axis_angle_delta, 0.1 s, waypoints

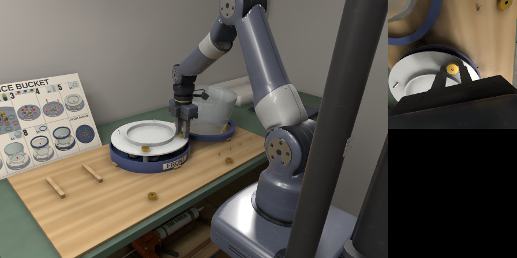R 529 -73 97, 0 0 -100, -100 5 0, 30. Base. Camera -206 607 583, 64 -64 -42, -69 -72 4

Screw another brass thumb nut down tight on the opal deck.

position: -0.1 -0.1 0.0; rotation: 0.00 0.00 1.00 48.1
base: 0.1 -0.1 0.0
